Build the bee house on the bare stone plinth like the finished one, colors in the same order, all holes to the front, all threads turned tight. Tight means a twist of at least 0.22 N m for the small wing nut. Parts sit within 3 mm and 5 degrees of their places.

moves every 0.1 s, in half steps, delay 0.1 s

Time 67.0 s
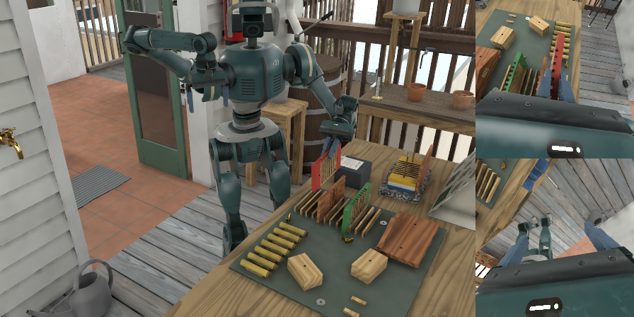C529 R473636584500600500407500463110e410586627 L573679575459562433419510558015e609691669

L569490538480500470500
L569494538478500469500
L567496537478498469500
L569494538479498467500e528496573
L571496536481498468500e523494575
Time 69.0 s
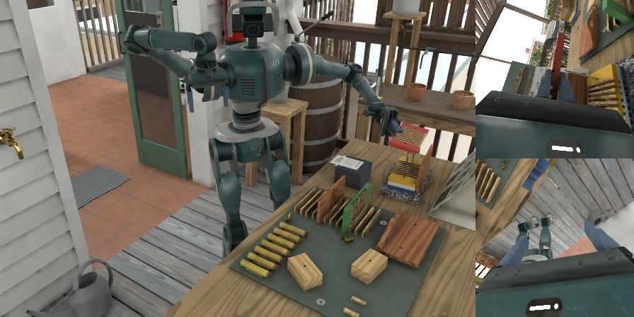C529 R473636584500600499407500463110e410586627 L650681616510506401493600506015e631658742

L521534513493500491500
L507522503
hold
L500500500
hold
L500500500498500499500
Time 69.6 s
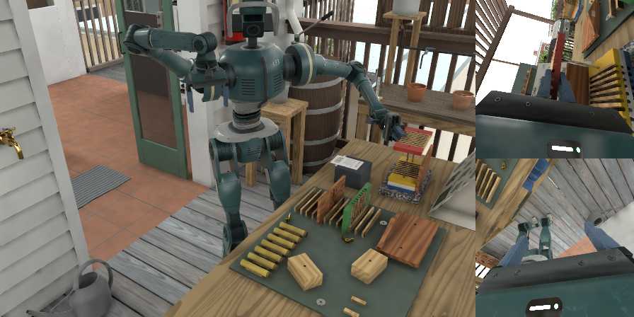C529 R473636584500600499407500463110e410586627 L654686618510501401499600501015e632655740

L500504500
L500508500499498497500
L501510498
L501510498
L500512500
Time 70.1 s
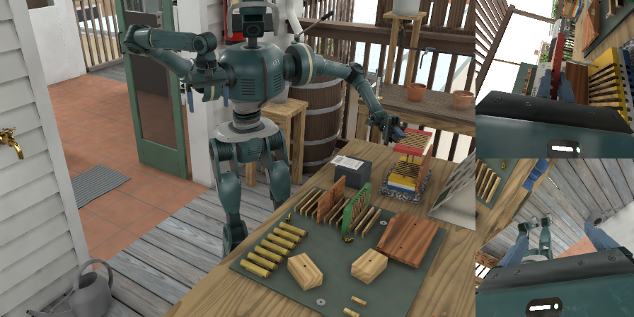C529 R473636584500600499407500463110e410586627 L654687618511500401500600500015e632657740

L500510500
L500510500
L500510500
L500512500
L500510500
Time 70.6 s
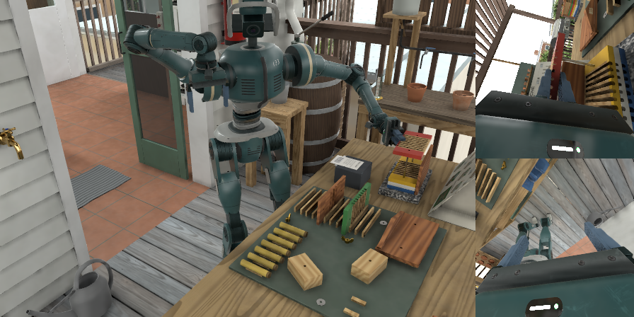C529 R473636584500600499407500463110e410586627 L654690618511500401500600500015e632659739

L498510499
L498508499
L499504497
L501500498
L504498500
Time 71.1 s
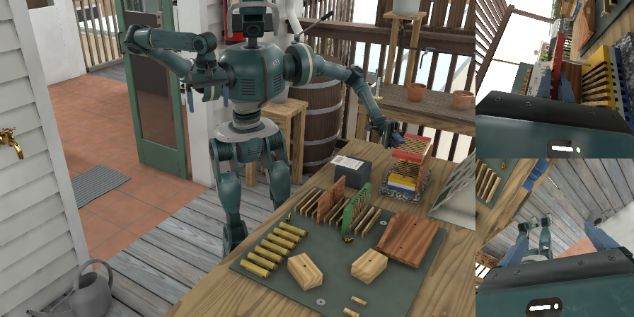C529 R473636584500600499407500463110e410586627 L654693618511500401500600500015e632660738

L504500502
L500500504
hold
L497500501
L497502501
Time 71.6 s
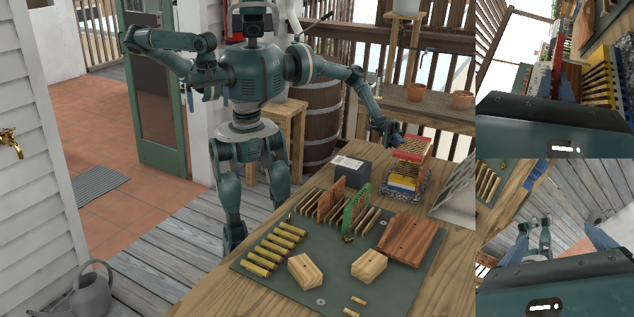C529 R473636584500600499407500463110e410586627 L654693618511500401500600500015e632659738

L500506500
L501506498
hold
hold
hold
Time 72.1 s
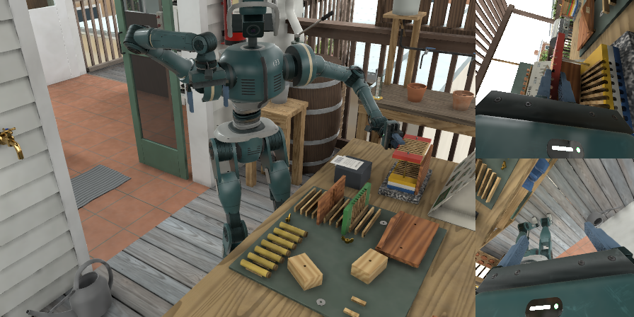C529 R473636584500600499407500463110e410586627 L654694618511500401500600500015e632660738

L500526500
L500554500
L500562500
L500554500502502501533
L498532499
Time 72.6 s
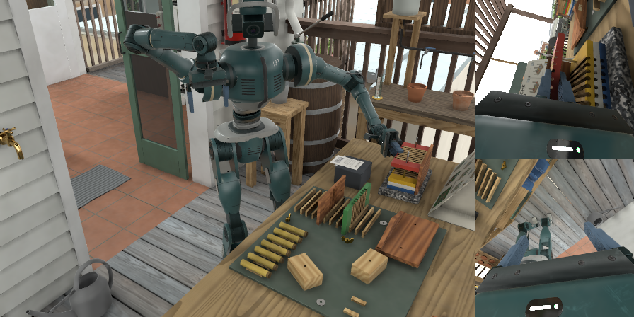C529 R473636584500600499407500463110e410586627 L654704618511500401500600500015e631666736

L500512500
hold
hold
hold
hold
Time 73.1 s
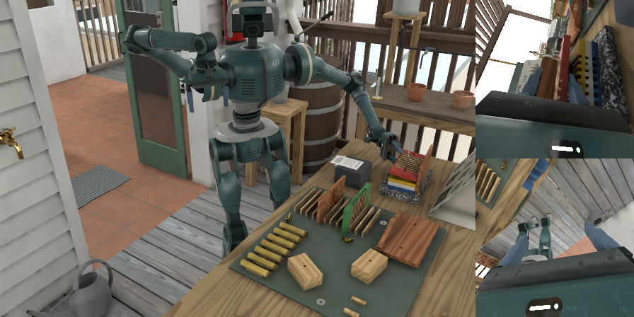C529 R473636584500600499407500463110e410586627 L654707618510501401500600501048e630667734

hold
L486498512
L475498524498498499500
L472498536
L479492539
L489468532e497466533
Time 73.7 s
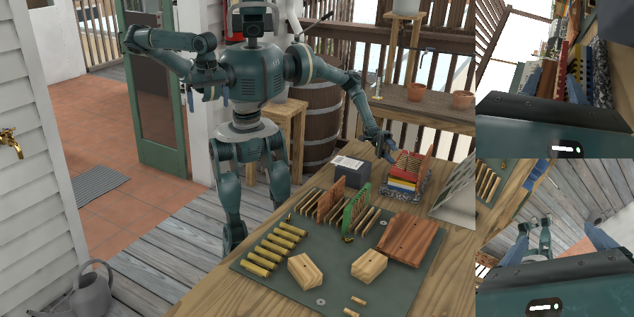C529 R473636584500600499407500463110e410586627 L650707624511500401500600500048e629666739

L495448517503500503484
L492450482508500512500
L489466448514502523500
L488484430518502529500
L484498428520500530500
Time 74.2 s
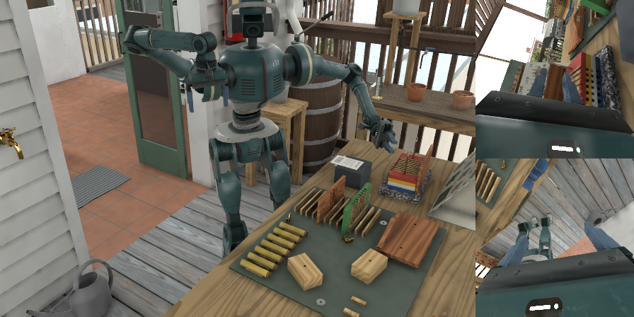C529 R473636584500600499407500463110e410587627 L647696620510509401489599508032e630659742

L482500430522500531500
L477500432522502531500
L474502433520502530500e482576440
L470502431520502530500
L470502433522502531500
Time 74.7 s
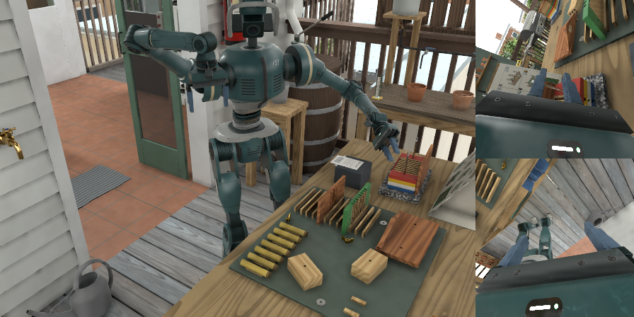C529 R473636584500600499407499463110e410586627 L641697601503530405462588527032e628675729

L466500436522500531500
L463500439520500530500
L460502440520502530500
L458502441520502530500
L455500442520500530500
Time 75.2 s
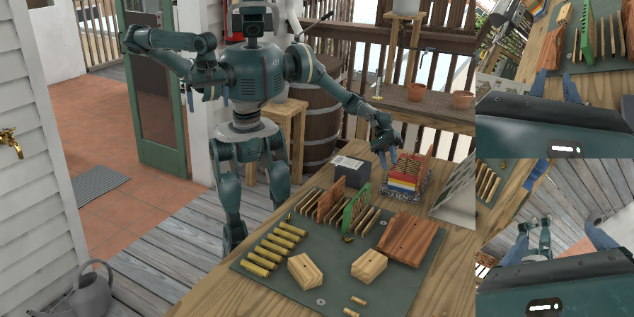C529 R473636584500600499407500463110e410586627 L631697584491547412440567543032e627683707

L450498442520500530500
L448498443520502530500
L445500445520502530500
L443500446520502530500
L440498447520502530500
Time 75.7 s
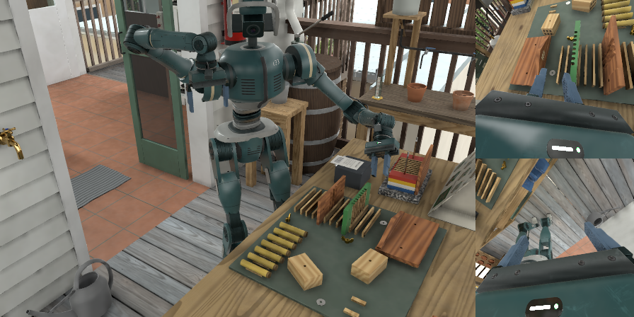C529 R473636584500600499407499463110e410586627 L617697568475559423425538554032e624684685

L437498448520500530500
L436500451520500530500
L437500454518502529500e463490433
L448498463516502524500e467490445
L461498473511500515500
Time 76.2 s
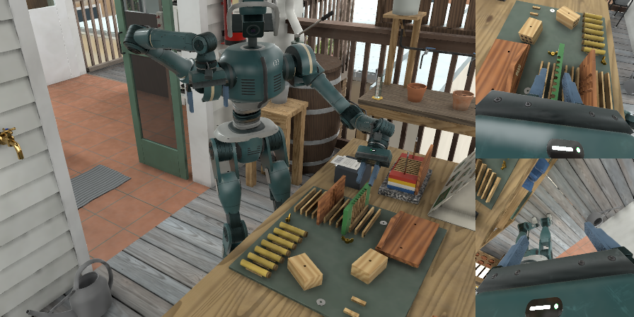C529 R473636584500600499407500463110e410586627 L600697555457562435419506559032e616681664

L478498486505500509500
hold
hold
hold
hold
L503502499
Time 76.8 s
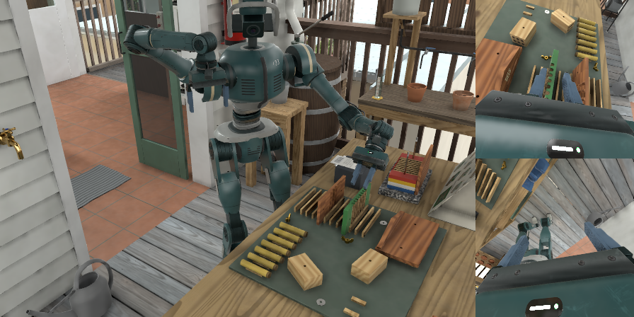C529 R473636584500600499407500463110e410587627 L596696552453562437419499559032e612680659

hold
hold
hold
L500518500
L502538501
L501546503
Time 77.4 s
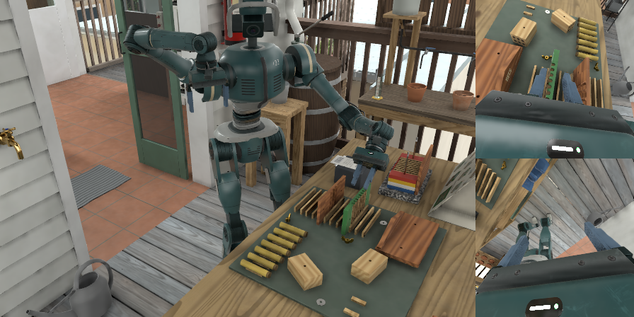C529 R473636584500600499407500463110e410587627 L596698552454562437419499559032e612680659

L500542500
L498540499
L500534500
L500520500
hold
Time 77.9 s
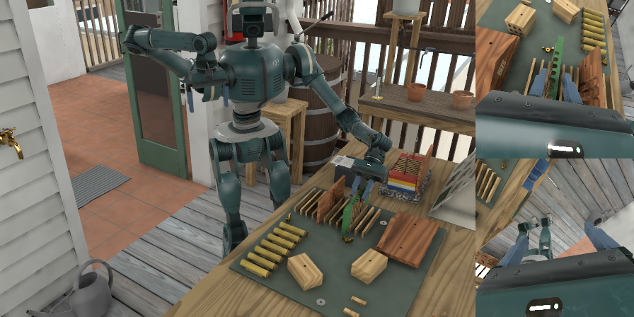C529 R473636584500600499407500463110e410587627 L596709552453562437419499559032e610683661

hold
L500500500500500500468
hold
hold
hold
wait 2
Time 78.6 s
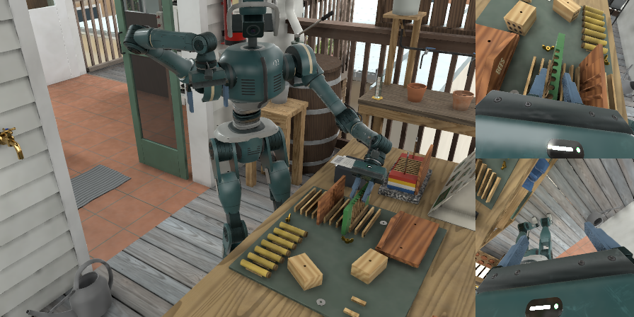C529 R473636584500600499407500463110e410587627 L596710552453562437419499559028e610683661

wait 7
L498500499
hold
hold
hold
L500476500
L500448500
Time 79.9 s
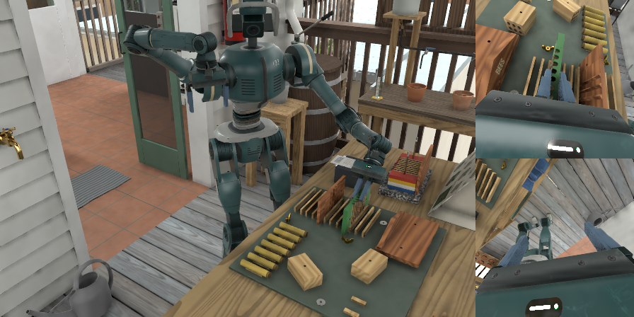C529 R473636584500600499407500463110e410587627 L596710552454562437419499559015e610683661

L500420500
L501402503e515474489
L504394506499500497500
L511396511496500494500
L526418526489498485500
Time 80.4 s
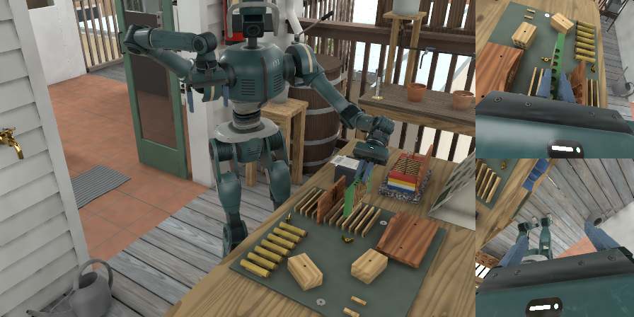C529 R473636584500600499407500463110e410587627 L596689553454562437419500559015e614677659

L543442542482498475500
L551466549480500470500
L553474550478500469500
L548482551480500470500e529512566
L550484551480498470500
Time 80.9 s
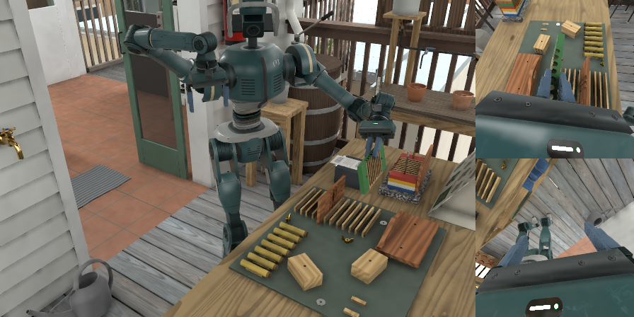C529 R473636584500600499407500463110e410587627 L607674563469561427421527556015e624675670

L552486552478498469500
L552490552478500469500
L549492553480500470500
L549494555481498468500
L547498554479498467500
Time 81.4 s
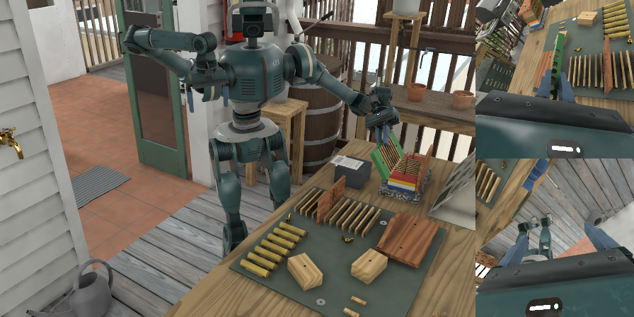C529 R473636584500600500407500463110e410587627 L621671577486551415433558547015e631677690

L547502552478500469500
L549504555480500470500e502492590
L548506557480498470500e497488590
L546508556478498469500
L544512555478498469500
